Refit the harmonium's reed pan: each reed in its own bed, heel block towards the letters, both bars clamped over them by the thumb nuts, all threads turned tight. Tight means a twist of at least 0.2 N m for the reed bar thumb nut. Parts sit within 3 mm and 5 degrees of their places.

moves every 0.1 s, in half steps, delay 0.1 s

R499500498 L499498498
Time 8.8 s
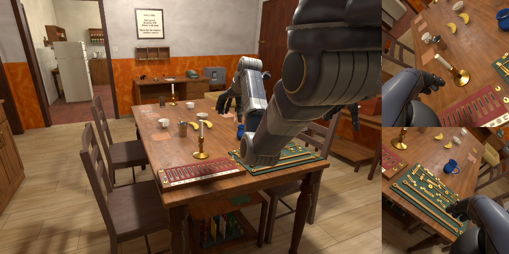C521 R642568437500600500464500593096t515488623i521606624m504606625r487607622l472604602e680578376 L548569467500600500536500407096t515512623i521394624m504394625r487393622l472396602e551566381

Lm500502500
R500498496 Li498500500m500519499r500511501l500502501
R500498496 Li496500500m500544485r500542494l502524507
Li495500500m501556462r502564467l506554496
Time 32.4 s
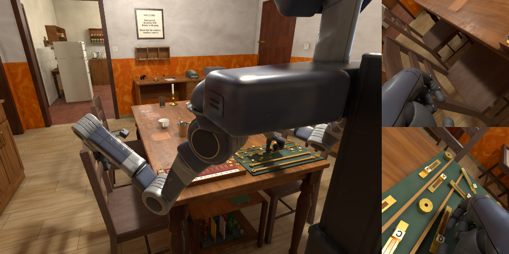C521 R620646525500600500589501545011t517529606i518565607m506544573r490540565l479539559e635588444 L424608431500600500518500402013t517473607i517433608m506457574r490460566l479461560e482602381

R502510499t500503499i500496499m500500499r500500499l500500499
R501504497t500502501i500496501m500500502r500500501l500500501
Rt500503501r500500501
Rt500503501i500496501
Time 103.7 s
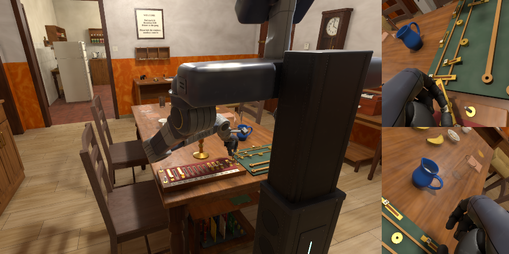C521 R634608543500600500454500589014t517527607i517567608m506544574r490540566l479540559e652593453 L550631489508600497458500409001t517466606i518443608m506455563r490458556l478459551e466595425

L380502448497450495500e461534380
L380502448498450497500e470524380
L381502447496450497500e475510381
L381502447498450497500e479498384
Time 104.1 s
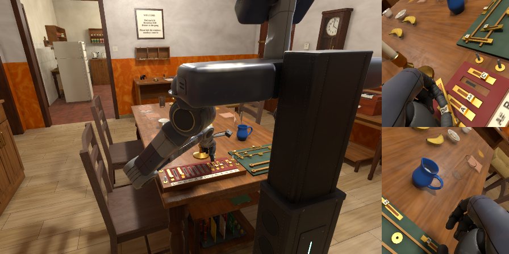C521 R634608543500600500454500589014t517527607i517567608m506544574r490540566l479540559e652593453 L527631480513599499492500400001t517466606i518443608m506455563r490458556l478459551e460600404

L389506452499454494500e482488389
L402514456499460494500e487480399
R499498498500500500500 L430526468500472491500
L458536482502484487500
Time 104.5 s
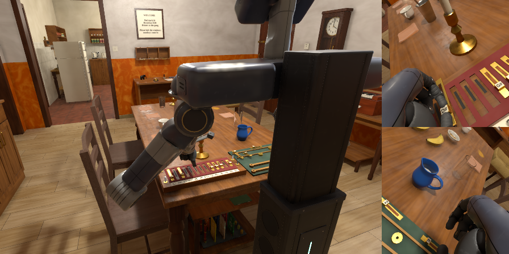C521 R634608543500600500454500589014t517527607i517567608m506544574r490540566l479540559e652592453 L502633469518598505529500404001t517466606i518443608m506455563r490458556l478459551e456596374

L481532490502494487500
L494522494501498490500
L499512498
hold
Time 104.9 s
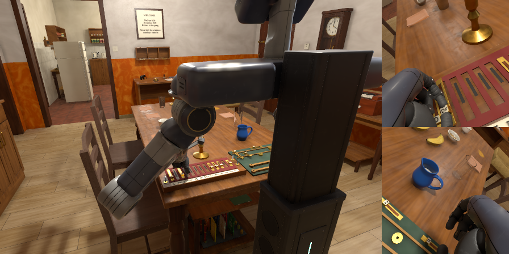C521 R634608543500600500454500589014t517527607i517567608m506544574r490540566l479540559e652592453 L498639467526596508534498406001t517466606i518443608m506455563r490458556l478459551e456595369

hold
hold
Li502510494m500499499r500499500l500499499
hold
L502500499
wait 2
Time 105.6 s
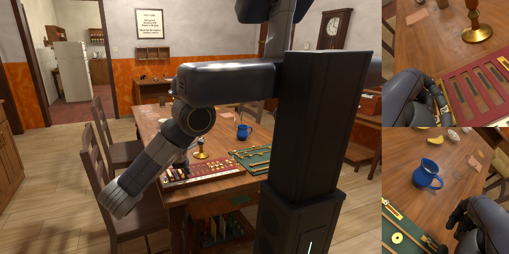C521 R634608543500600500454500589014t517527607i517567608m506544574r490540566l479540559e652592453 L499639467526596508534498406002t518466606i518443608m506455562r490457556l478458551e456595369

L499500498
hold
L499500498502500499500
L499502498503500498500
L499504498503502498500
L499506498
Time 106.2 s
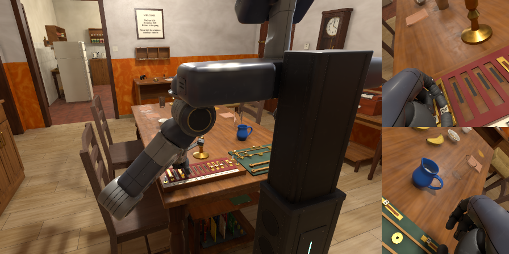C521 R634608543500600500454500589014t517527607i517567608m506544574r490540566l479540559e652592453 L499639468527596509534499406002t518466606i518443608m506454562r490457556l478458551e456595368

L499508498502500499500
L499508498
L499506498
L499506498503500501500
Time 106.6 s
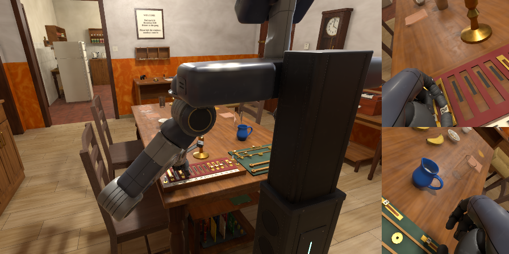C521 R634608543500600500454500589014t517527607i517567608m506544574r490540566l479540559e652592453 L499641468528596510533500406002t518466606i518443608m506454562r490457556l478458551e456594367

L498504501505500502500
L498504501508500502500
L498504497506500503500e497494495
L496502497504500507500e489492504
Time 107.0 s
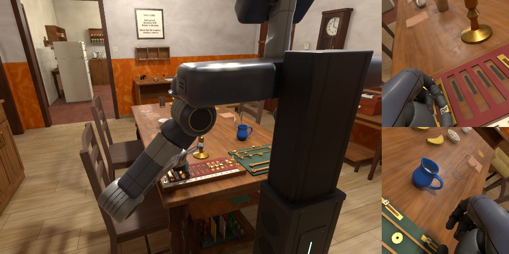C521 R634608543500600500454500589014t517527607i517567608m506544574r490540566l479540559e652592453 L498643468527595514533504406002t518466606i518443608m506455562r490457556l478458551e457594365

L496500497500500512500e492498514
L499500498495500519500
L502502499491500525500
L503502498491500528500
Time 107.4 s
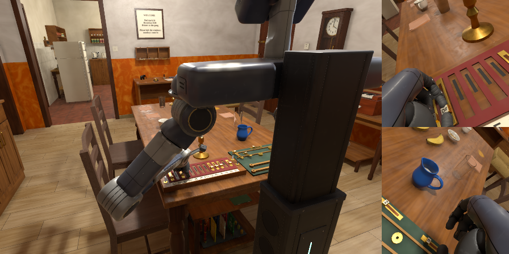C521 R634608543500600500454500589014t517527607i517567608m506544574r490540566l479540559e652592453 L498643468515598512532506406002t518466606i518443608m506455562r490457556l478458551e457596370

L504504500492500527500
L502504499495500516500
Lt500492497i502510494
hold
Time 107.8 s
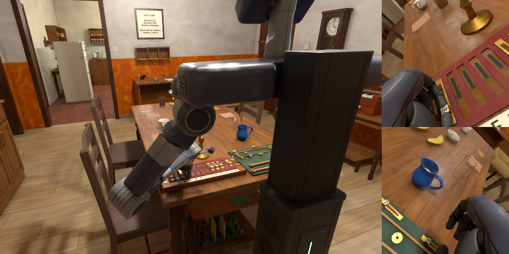C521 R634608543500600500454500589014t517527607i517567608m506544574r490540566l479540559e652592453 L498643468500600507532507405002t518466606i518443608m506455562r490457556l478458551e459600375

hold
Lt500496499i501505497
L501502497t500499500i500501500
L499500498t500502500i500498500
Lt500503500i500497500
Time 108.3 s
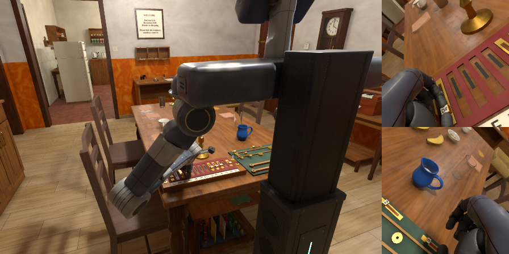C521 R634608543500600500454500589014t517527607i517567608m506544574r490540566l479540559e652592453 L498643468500600507532507405003t518467606i518443608m506455562r490457556l478458551e459600375

Lt500505500i499496500
L501496497t500507501i499491500m500501503r500501502l500501501
L501488497500500500500t499508502m500502507r500500504l501503503
L501476497498500501500t499504500m500502507r500501504l501502506
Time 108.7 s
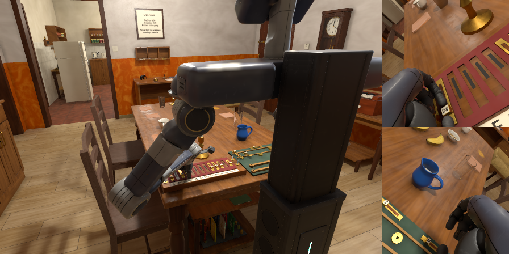C521 R634608543500600500454500589014t517527607i517567608m506544574r490540566l479540559e652592453 L498643468500600507531506405012t518473607i518436608m506455564r490458557l478458551e459600375

L501460497496500500500t500500499m500501507r500502507l501501504
L500450500493500499500t500498499m500500505l500500502
L500454500492500498500m500500504r500501504l500500502
L500466500493500499500t500499500r500500502
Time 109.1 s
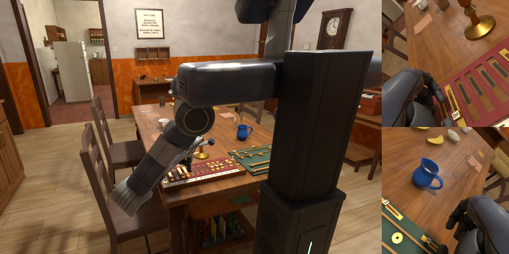C521 R634608543500600500454500589014t517527607i517567608m506544574r490540566l479540559e652592453 L498633468500600502532502405014t517474606i517433608m506457573r490460564l478460556e461602380

L499482498
Lr500500501l500500502
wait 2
Ll501500501
hold
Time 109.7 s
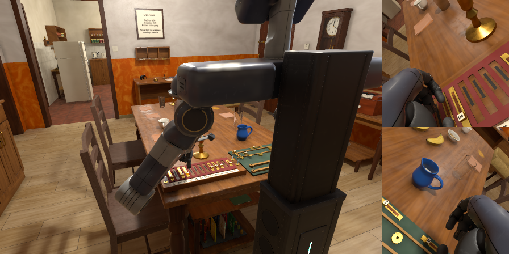C521 R634608543500600500454500589014t517527607i517567608m506544574r490540566l479540559e652592453 L498630468500600500532500405013t517473606i517433608m506457574r490460566l479461560e462603381

Ll501501501
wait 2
L499498498 B500500495
B500500482
B500499465
B500499450
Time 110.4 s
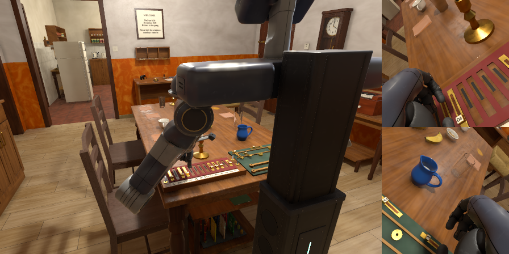C521 R640608540500600500457500590014t517527607i517567608m506544574r490540566l479540559e656592448 L501630470500600500528500404013t517473606i517433608m506457574r490460566l479461560e462603387

B500499443
B501499444
B501499452
B500500465
